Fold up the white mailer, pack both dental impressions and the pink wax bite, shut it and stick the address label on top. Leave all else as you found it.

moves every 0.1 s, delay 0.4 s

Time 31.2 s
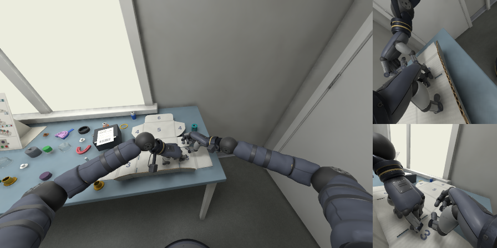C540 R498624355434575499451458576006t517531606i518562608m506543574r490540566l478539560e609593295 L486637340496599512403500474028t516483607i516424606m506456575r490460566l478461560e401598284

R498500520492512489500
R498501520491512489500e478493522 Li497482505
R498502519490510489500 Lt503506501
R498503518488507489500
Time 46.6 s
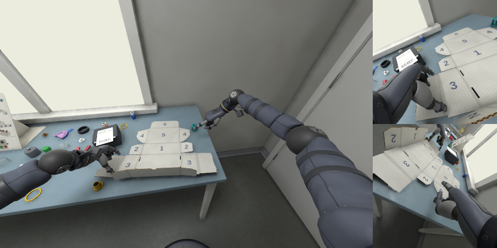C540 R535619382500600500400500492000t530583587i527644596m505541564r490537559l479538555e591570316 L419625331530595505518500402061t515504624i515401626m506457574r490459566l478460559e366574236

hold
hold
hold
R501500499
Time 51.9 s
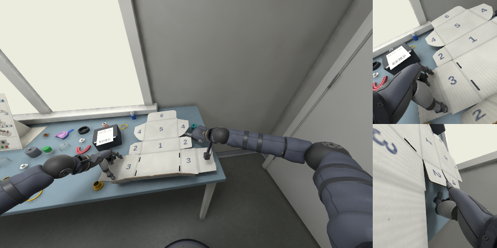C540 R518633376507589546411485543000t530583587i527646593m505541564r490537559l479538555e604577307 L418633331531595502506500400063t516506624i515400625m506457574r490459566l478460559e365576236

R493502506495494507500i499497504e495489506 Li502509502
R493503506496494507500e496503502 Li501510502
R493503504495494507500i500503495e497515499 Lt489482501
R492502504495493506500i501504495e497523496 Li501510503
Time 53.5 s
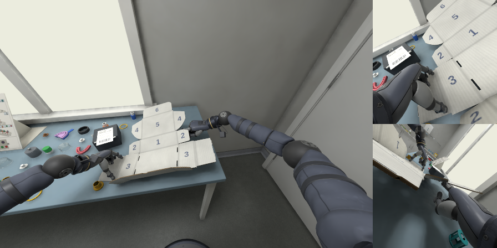C540 R504626372461592501408461498000t530583587i524643598m505541564r490537559l479538555e591582313 L418633331531595502507500400063t515507624i516401625m506457574r490459566l478460559e365576236

Ri505503495 Li500512502
Ri500503496
Ri495500501
Ri490497504 Lt490482501i500512502
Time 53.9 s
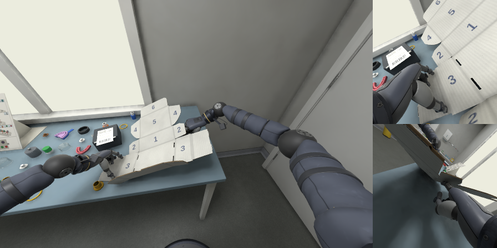C540 R503621367471596494407471479000t530583587i529643596m505541564r490537559l479538555e586575318 L418633331531595502507500400063t515507624i516401625m506457574r490459566l478460559e366576236

Ri490497504
R497502502i491497504
Ri497496504
R497502502i504498502 Li500512502
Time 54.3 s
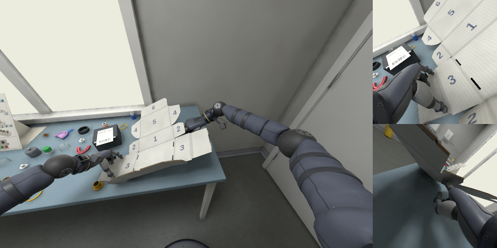C540 R503621367471596494407471479000t530583587i528645595m505541564r490537559l479538555e586574318 L418633331531595502507500400063t515507624i516401625m506457574r490459566l478460559e365576236

Ri510502498
Ri510506494 Li499512502
Ri510507491
Ri509507490
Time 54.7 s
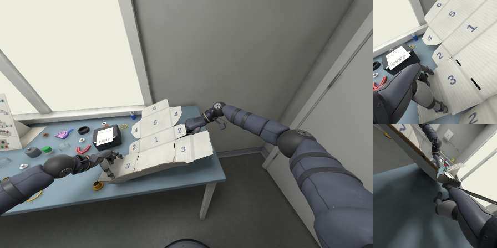C540 R503621367471596494407471479000t530583587i519639601m505541564r490537559l479538555e586574318 L418633331531595502506500400063t515507624i516401625m506457574r490459566l478460559e365576236

Ri505506491
Ri498503496
Ri490498503
Ri489494508
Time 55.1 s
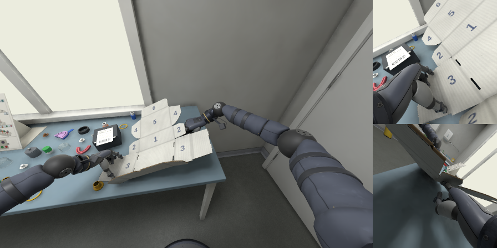C540 R503621367471596494407471479000t530583587i532646594m505541564r490537559l479538555e586574318 L418633331531595502506500400063t514507624i515401625m506457574r490459566l478460559e365576236

Ri489492510
Ri492491509
Ri498493506 Li500513503
Ri506499501 Lt491481501
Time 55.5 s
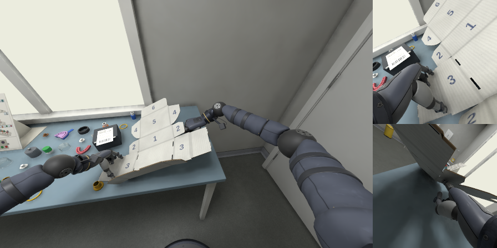C540 R503621366471596494407471479000t530583587i527646593m505541564r490537559l479538555e586574318 L418633331531595502506500400063t514507624i515401625m506457574r490459566l478460559e365576236

R498503503500502500500i510507492 Li500513502
R501507506499508502500i510509491
R504511509499513504500i510508490
R505513510499516505500i508506492
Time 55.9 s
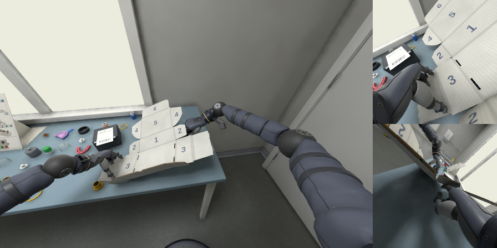C540 R503621367471596494407471479000t530583587i521636604m505541564r490537559l479538555e586574318 L418633331531595502506500400063t515507624i515402626m506457574r490459566l478460559e365576236

R503513510500517504500i502505493
R503515512500517502500i494502499 Li500512501
R504516513500517500500i490497505
R505517513500515496500i490494508e508494497
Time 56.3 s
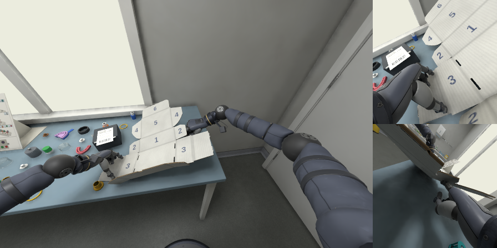C540 R504624369467594497406467491000t530583587i532645594m505541564r490537559l479538555e589576316 L418633331531595502506500400063t514507624i515402626m506457574r490459566l478460559e365576236

R507515512501514492500i490492509 Lt491480501
R508511510503512489500i494493507 Li500513502
R509510507504511487500i499496503 L499524497
R509510505503510486500i507502498 L499519498
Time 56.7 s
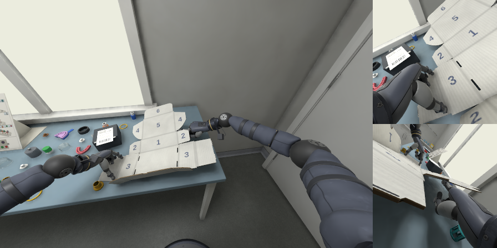C540 R506630373465594506408465515000t530583587i527645595m505541564r490537559l479538555e595580312 L418633331531595502506500400063t515507624i515401625m506457574r490459566l478460559e365576236

R509511502503509485500i510506493 L499513499
R508511500503509485500i510508490 L499507500t492480501i500514502
R507510500503509486500i510508489e488471510 L500499501
R504506500i506505493e492482506 L503487501501503501500
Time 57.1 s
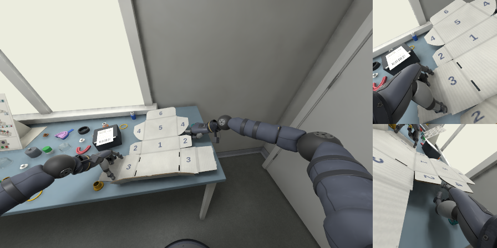C540 R511634376483597515407479530000t530583587i520637603m505541564r490537559l479538555e598572313 L418633331531595502506500400063t514507624i515401625m506457574r490459566l478460559e365576236

R501502500500502497500i499500500 L509477502502507502500t498491500i499500500
Ri491497506 L517480501502513503500t505509500i500490499
R501499500i490497505 L523490500502517505500t507515500i500489499
Ri490496506 L525497500502518505500t506515499i500492499
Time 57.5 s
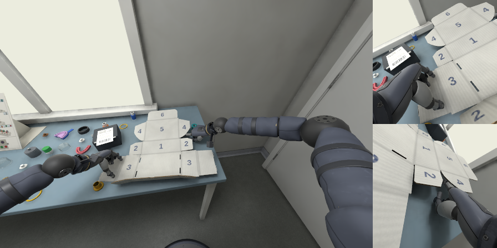C540 R517638376505598521409496541000t530583587i535648590m505541564r490537559l479538555e596558316 L419630330530595501505499400039t507490625i515414627m506457574r490459566l478460559e366575235

Ri492497504 L524498501502518505500t504508499i500496499
Ri498503495 L524498501502518505500
Ri504503496 L524497500502518505500
Ri509503496 L525497500501518505500t500501500
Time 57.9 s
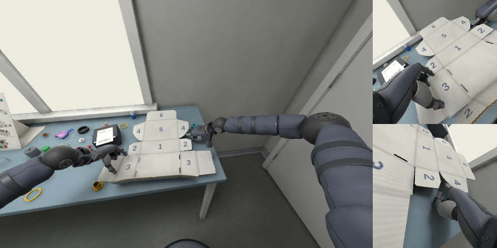C540 R517638375506598520409497541000t530583587i525644597m505541564r490537559l479538555e595557316 L426625330525597498486502401054t512499625i515404626m506457574r490459566l478460559e366576238

Ri508499500 L525498500501518505500
Ri503499501 L524499500502518504500
Ri499499501 L524500500503518504500
Ri498500501 L526501499503518504500
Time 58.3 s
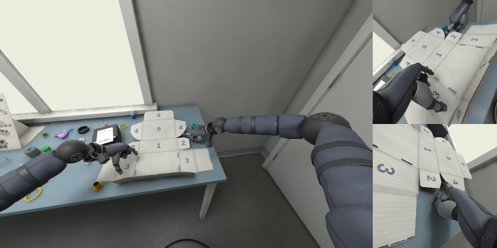C540 R517638375506598520409497541000t530583587i523645595m505541564r490537559l479538555e595557316 L436624330517598495460502408060t515504624i515402625m506457574r490459566l478460559e369581246

L527502499503518504500
L527504498504518504500
L526505498505518503500
L527505498505518503500
